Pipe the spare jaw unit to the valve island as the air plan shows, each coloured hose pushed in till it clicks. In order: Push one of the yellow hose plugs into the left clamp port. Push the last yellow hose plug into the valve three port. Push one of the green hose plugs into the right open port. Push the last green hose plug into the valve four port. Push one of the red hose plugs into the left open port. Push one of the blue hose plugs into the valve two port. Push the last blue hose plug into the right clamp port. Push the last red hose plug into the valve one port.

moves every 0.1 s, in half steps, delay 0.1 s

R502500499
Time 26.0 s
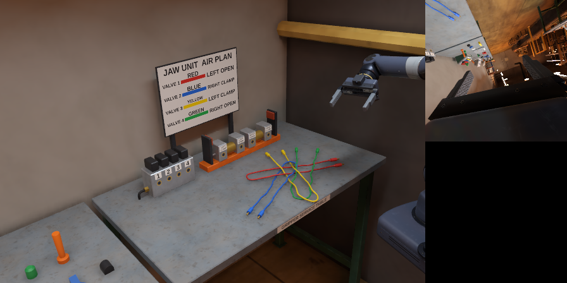C525 R607624564439540432572494431110e673578527

B501503502
B505510506
B509521512
B513531518
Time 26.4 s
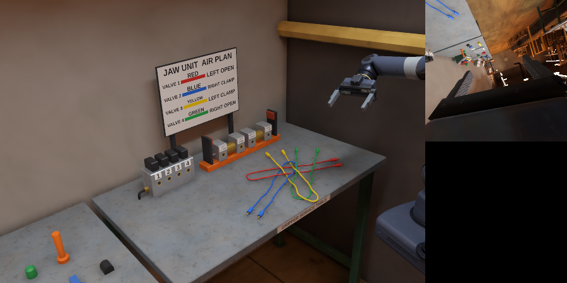C525 R604624563440540431573494432110e670578527

B516540524
B519547529
B522554532
B524558535
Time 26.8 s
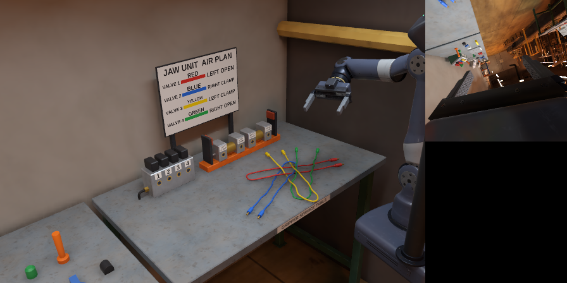C525 R579624557445540427578494438110e651578527

B525560536
B524560536
R503498501 B524561536
B523556533
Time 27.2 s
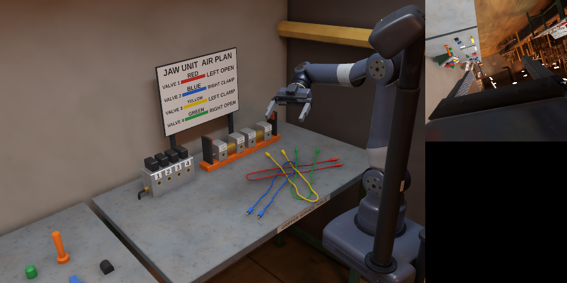C525 R544624545454540421585493447110e620578523

B521550530
B518545527
B515536522
B512528517
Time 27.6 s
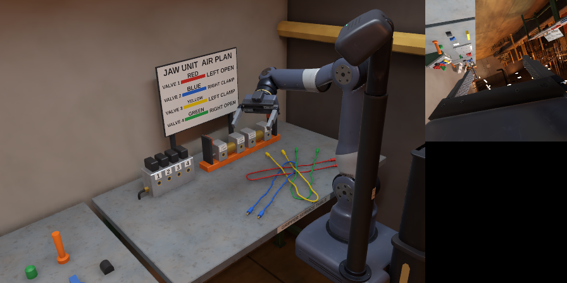C525 R518624533461541417589493455110e594578517

B508517511
B503507504
hold
hold
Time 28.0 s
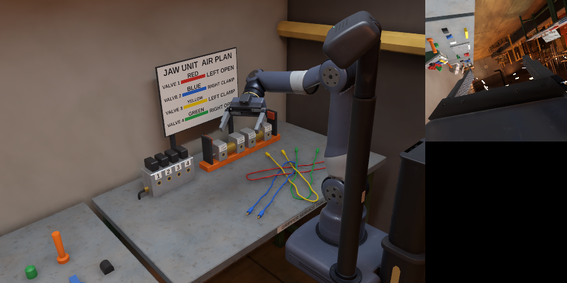C525 R511624529463541416590493457110e584578515

hold
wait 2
E498500
E483501
E455504
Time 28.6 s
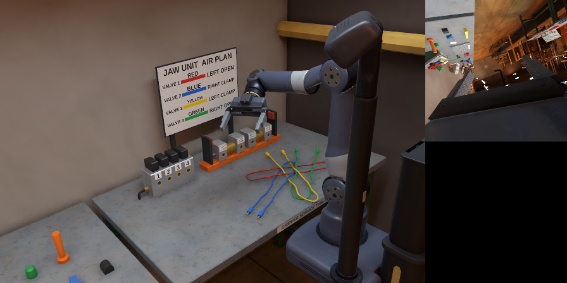C525 R511624529463541416590493457110e585578515

E421506
E390509
E370510
E363511
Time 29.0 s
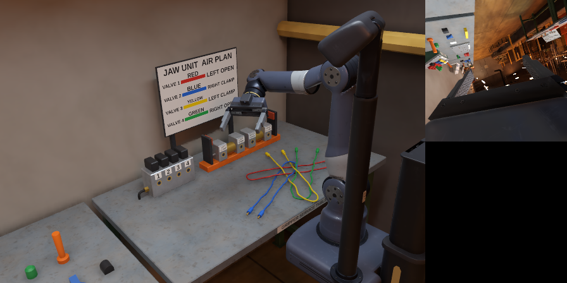C525 R511624529463541416590493457110e585578515

E372510
E394508
E427505
hold
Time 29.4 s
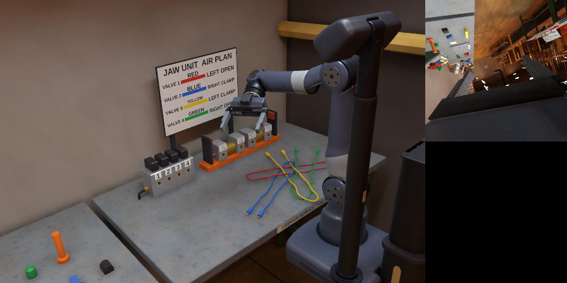C525 R511624529463541416590493457110e585578515

hold
hold
hold
hold
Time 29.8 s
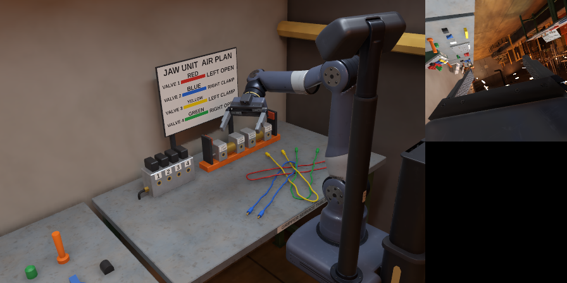C525 R511624529463541416590493457110e585578515

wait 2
R505506512504498499460
R511516528511496499460
R519528551516494500460
R526540571525490500460
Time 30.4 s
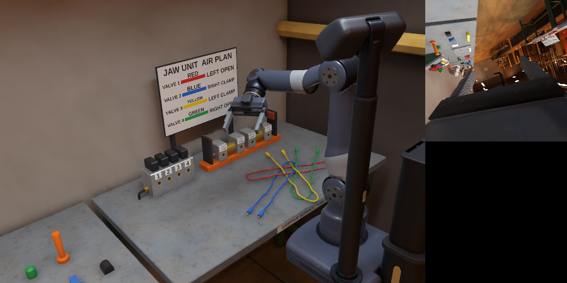C525 R513627535465547419591496459090e583579517

R531548585530488498460
R532550587532488496460
R534552590532486496460
R535552592532486498500
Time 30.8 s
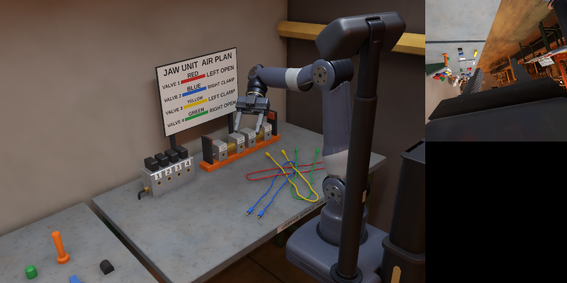C525 R519637551472563427594502466058e580580524

R533552594534486499500
R533552592534488497500
R533552592534488497500
R533550594534486499500
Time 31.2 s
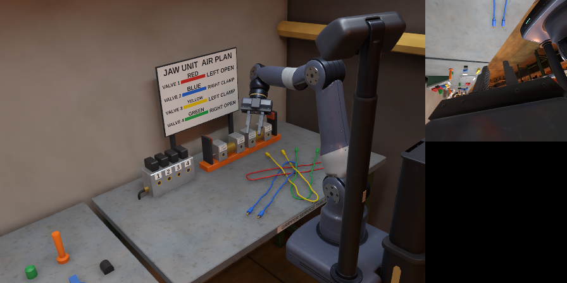C525 R526648572480579442597507476032e577583532

R532550596534486499500
R532550596534488497500
R533548594534488497500
R533548594534486497500
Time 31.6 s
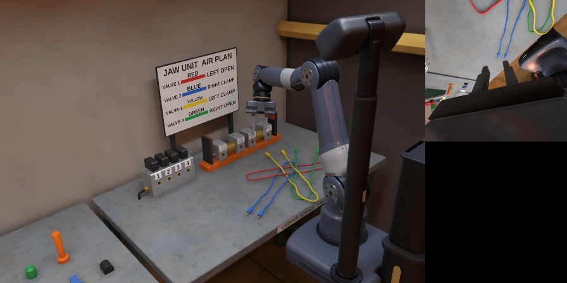C525 R533659593486591461599510488032e576586540

R533548594534486499500
R530548595534488499500
R530546595534488497500
R530548595534488497500
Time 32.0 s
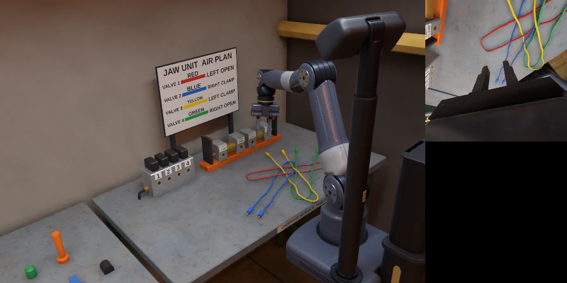C525 R540670613491598482600510500032e575589547

R531550593535486499500
R526554586534486499500
R523566577534488499500
R520574565534488499500
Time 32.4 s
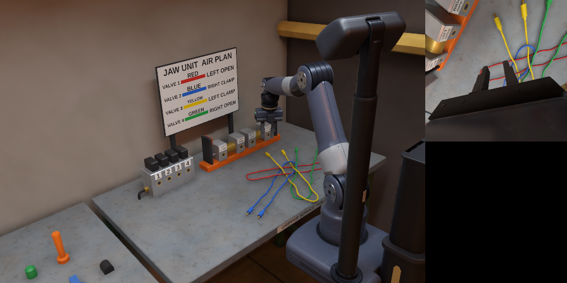C525 R547682633493600505599506512032e575593554

R518578557534488499500
R514572547530490498500
R510552534523492498500
R505534520515494500500
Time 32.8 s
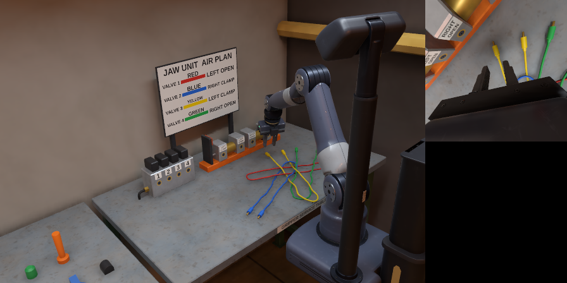C525 R550698645493596526598501521032e575597560

R504516509508498500500
R501504502
hold
hold
hold
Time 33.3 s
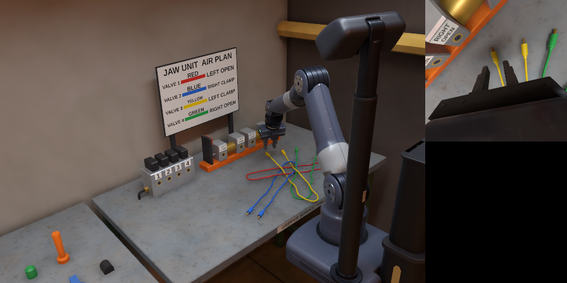C525 R551701647493595531597500523032e575598561

hold
R501498498
R501498496
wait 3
R498512508500498500496
R495526517500496500500
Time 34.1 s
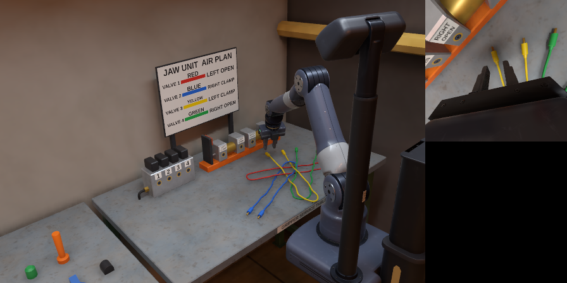C525 R551701647493595531597500522032e575598561

R496538522500494500500
R497542520502494501500
R499536512
R499526504500498500500
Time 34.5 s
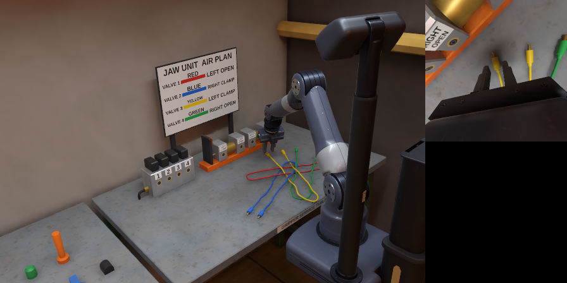C525 R549709651492595531597500526028e573604567

R500512500
hold
hold
hold
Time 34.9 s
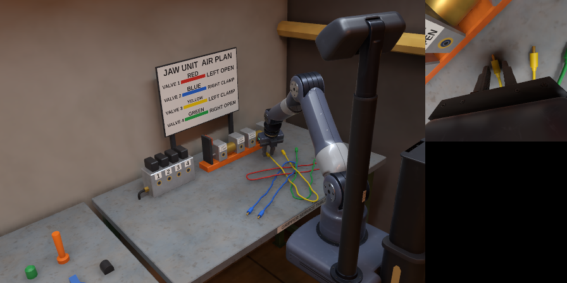C525 R549712652492595530596500527028e573606569

R501502498
R501506498
R501508498
R502506499
R502506499
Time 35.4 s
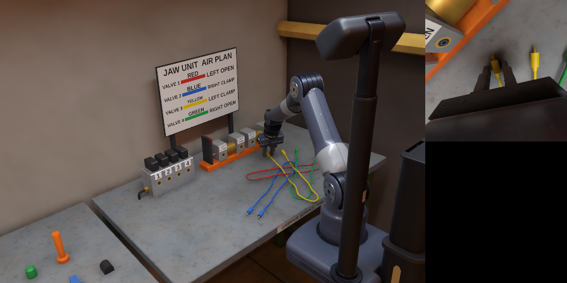C525 R549714652492595530596500527028e573606569

R501508498
R501498498
hold
hold
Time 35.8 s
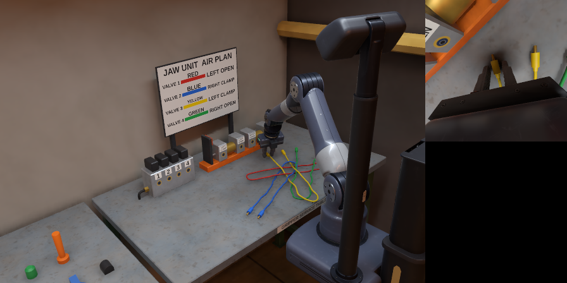C525 R549714652492595530596500527028e573606569

hold
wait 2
R502500499500500500472
hold
R502502499
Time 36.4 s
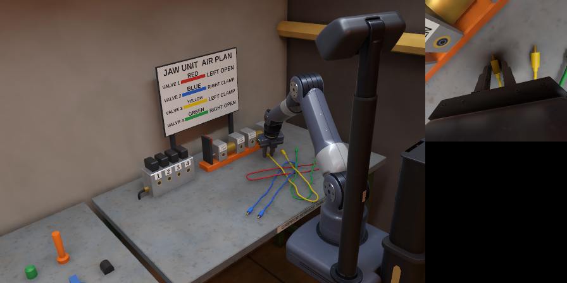C525 R549714652492595530596500527021e573606569

hold
hold
hold
hold
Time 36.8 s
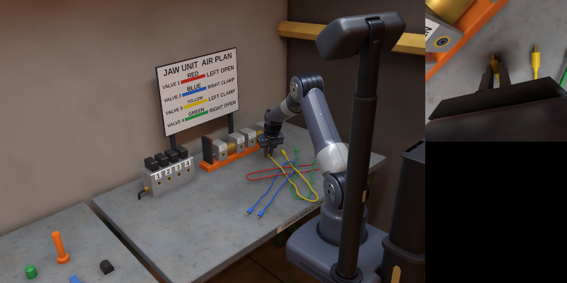C525 R549714652491595530596500527014e573606569

R499494498
R495484495502498501500
R488468491504494501500
R481456485503490503500
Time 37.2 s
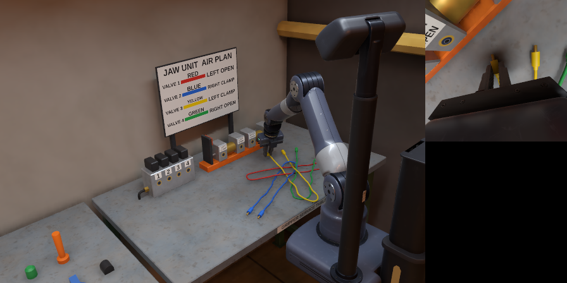C525 R548711651491594531596500529014e573604567

R472452474503488503500
R460456464503486503500
R443466451505484503500
R429474441505482503500
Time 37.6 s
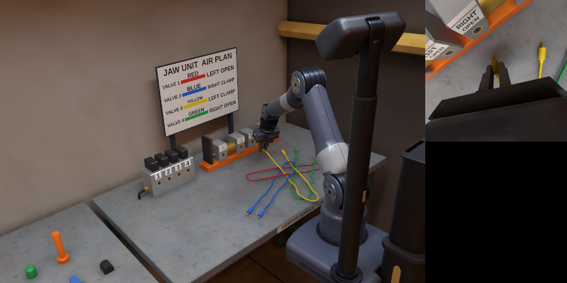C525 R541702645486593533593501537014e572599562

R424478436505482503500
R425480434505480503500
R423480433505480503500
R424482436505482503500
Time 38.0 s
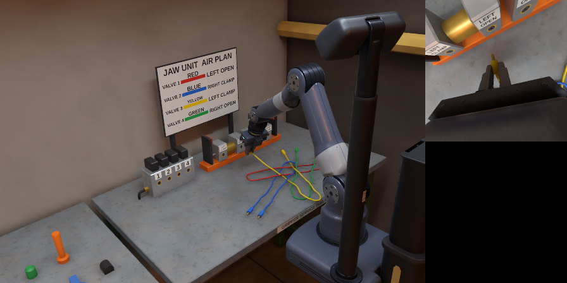C525 R521697629478591535585500552014e567593550

R428488443505484503500
R435496457505484503500
R451512481503488503500
R466524501501492502500
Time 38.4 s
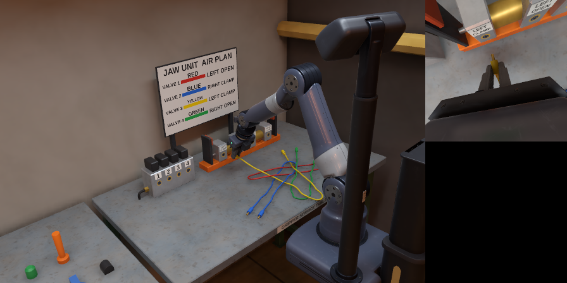C525 R507697620473589536579500561014e562592546

R481524509
R489516509502498501500
hold
R500500500
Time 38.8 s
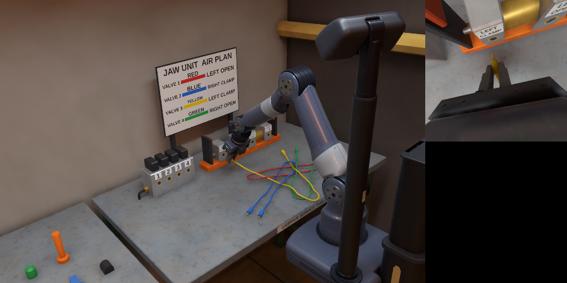C525 R504701622472589536578500563014e560595548

hold
hold
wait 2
R499500510
R497500520
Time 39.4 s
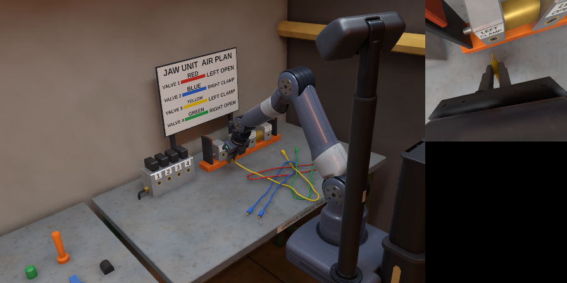C525 R504701622472589536578500563014e560595549

R498500524
R498498522
R496498515
R495498511
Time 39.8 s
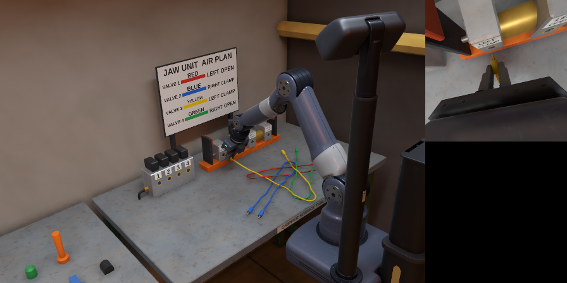C525 R503701627472589536578500563014e559597551

R494498509
R494498509
R494498509
R496498507
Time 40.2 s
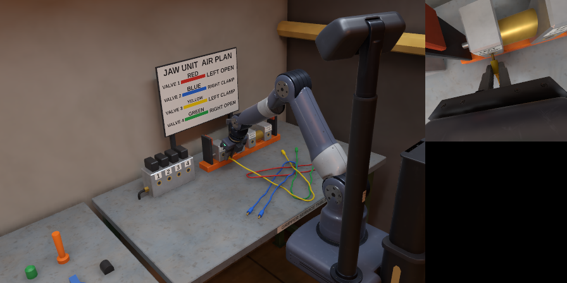C525 R501701630472589536578500563014e557599553

R497498505
R497498503
hold
hold
R492498508
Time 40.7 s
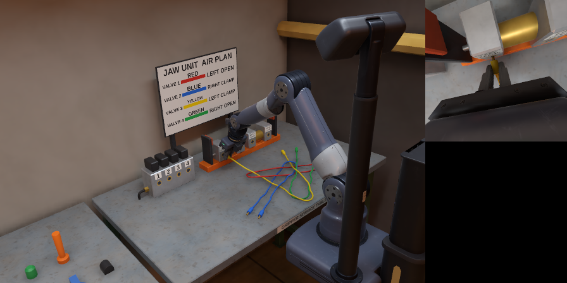C525 R501701630472589535578500563014e557599553

R488498515
R487498517
R485498519
R488500515
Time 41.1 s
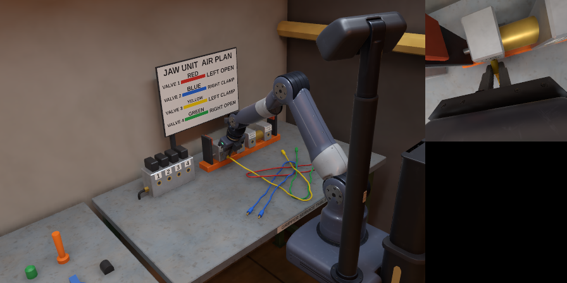C525 R500701632472590535578500563014e556600555

hold
R497500503
R503500495
R504498493
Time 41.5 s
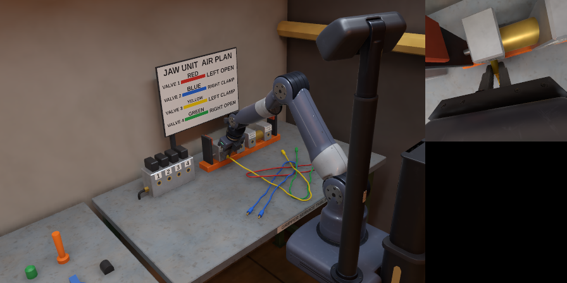C525 R500701632472589535578499563014e556601555

R504498493499500502500
hold
hold
R503498497500500500518
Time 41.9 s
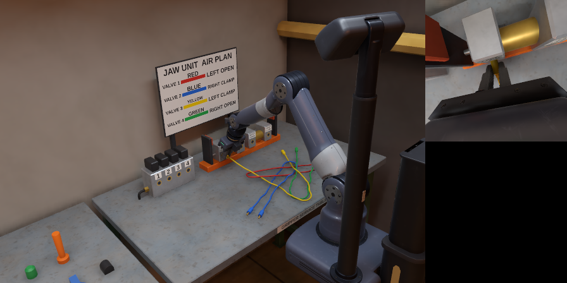C525 R500701632471589536578500563014e557600554

hold
R501498496
hold
hold
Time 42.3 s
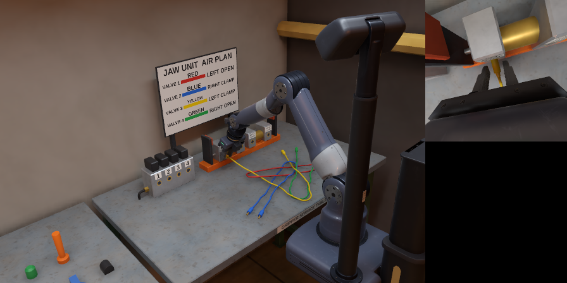C525 R500701631471589536578500563032e557600554

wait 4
R502498501
R504498501
hold
hold
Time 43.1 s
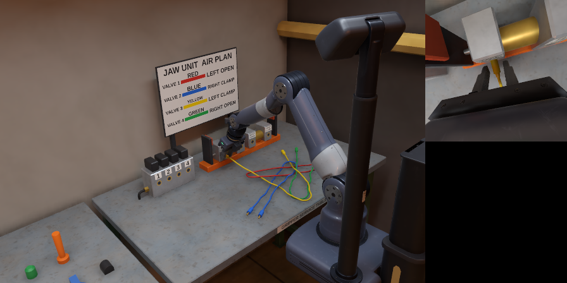C525 R500701632471589536578500563032e557600554

hold
R505488495
R511474491
R524460480498506499500
R540458474496512499500
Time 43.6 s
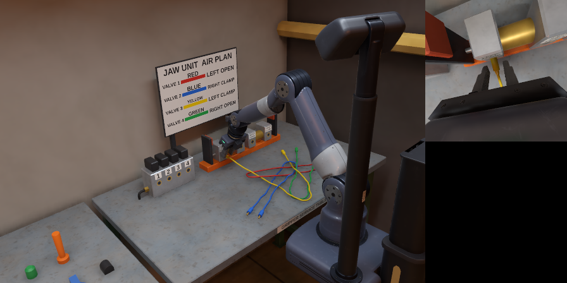C525 R501698630472589536578500562032e558598553

R560468485496516499500
R578482502496520499500
R591496525495522497500
R596504543495524497500
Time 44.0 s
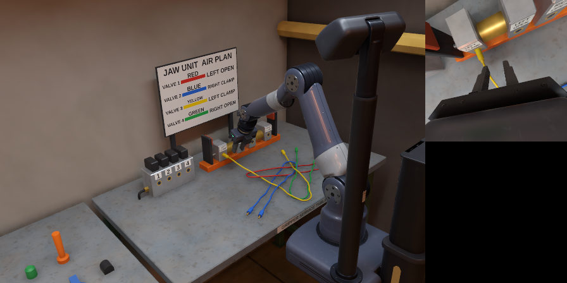C525 R516692629477590537586501551032e565592547

R597508549494524498500
R597506549494522498500
R597504549495522497500
R597506547497524497500
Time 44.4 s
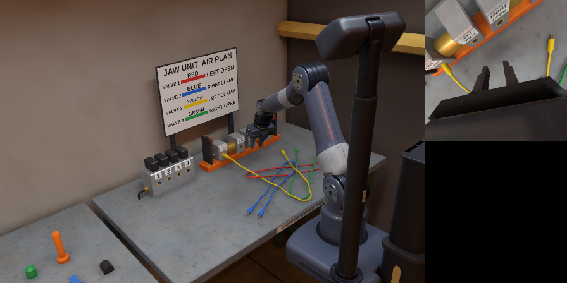C525 R537694639485592536593502536032e572593552

R595510546497524497500
R593514546497522497500
R588522542497522497500
R579528538497520497500
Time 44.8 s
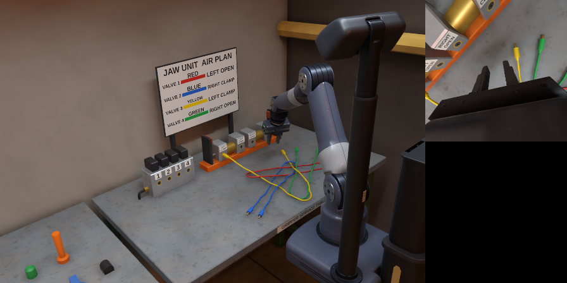C525 R560697651494594534599501516032e579597561

R555524527496514499500
R533516515498508499500
R517506507501504498500
hold
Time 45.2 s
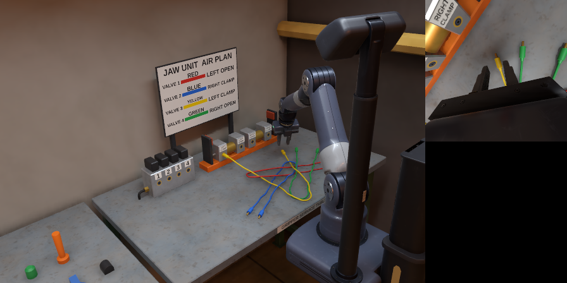C525 R568701655497594533600500509032e581600565

hold
R501500498500500500500
R501502498500500500496
R501514498500498500500
R501528498500494500500
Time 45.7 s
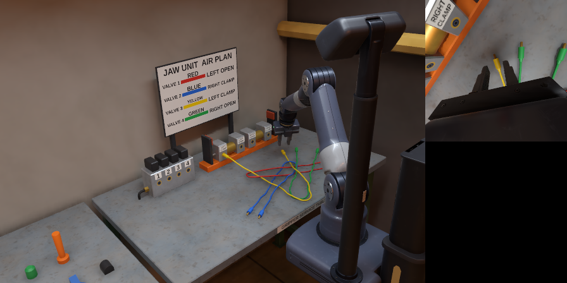C525 R568702655497594533600500509028e582601566

R502540501500494500500
R502544501500494500500
R501536498
R501524498
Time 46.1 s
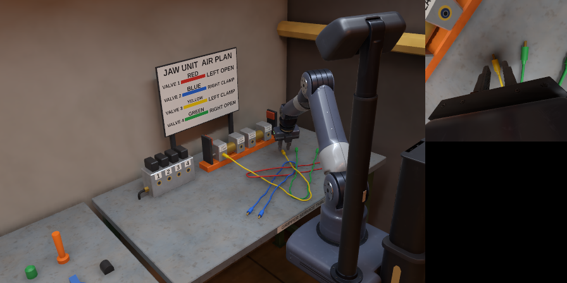C525 R569710655496594533599500513028e581604569

R501516498
R502508499
R502502499
R500502500500500500472
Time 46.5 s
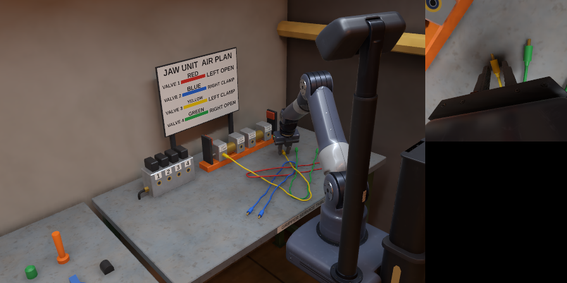C525 R569714655496594533599500514028e581605571

hold
hold
hold
hold
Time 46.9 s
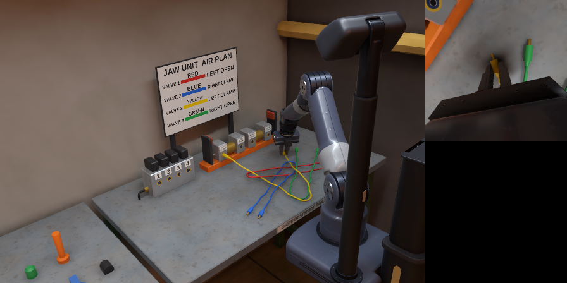C525 R568714655495594533599500514015e581606571

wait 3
R499494498
R495482495500498500500
R486464490500494500500
R478452484500494500500
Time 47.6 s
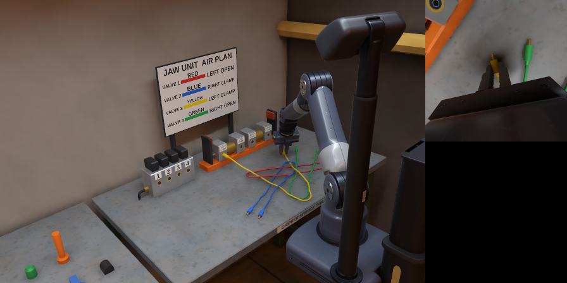C525 R568713655495594533599500514014e581605570

R464452472500492500500
R448456461500490500500
R432466453500490500500
R420474443499490502500
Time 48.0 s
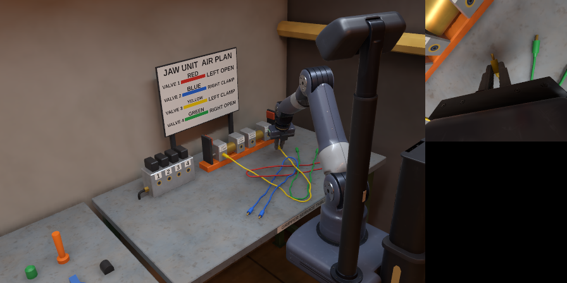C525 R560703649493594533598500521014e579599563

R415476440499488502500
R413476437500488500500
R411480437498488499500
R413482439498488499500
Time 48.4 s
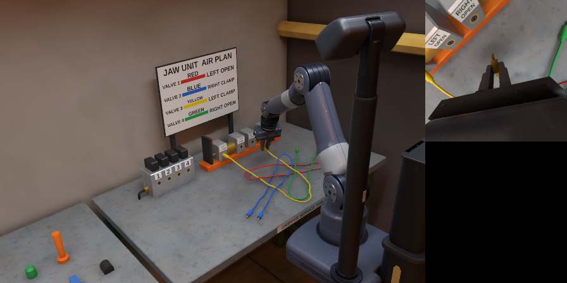C525 R539697635491594532595499530014e571593551

R413486439499488502500
R411492437499488502500
R410496434499488502500
R411496437500488500500
